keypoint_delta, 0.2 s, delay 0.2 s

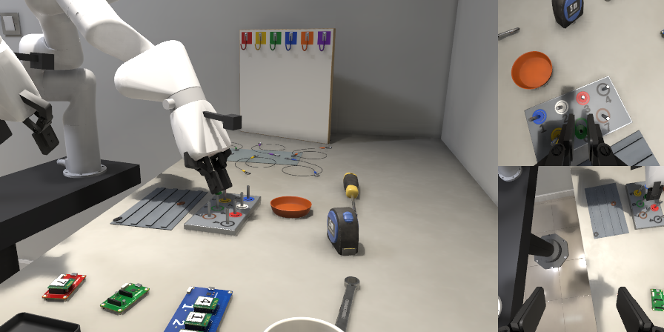R -344 147 655, 12 90 42, 92 6 -38, 89. L -61 263 811, 38 87 -31, -63 0 -78, 17. Camera 336, 0 28 96, 100 0 0

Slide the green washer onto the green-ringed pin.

R500500500 L499504499504501504498501497
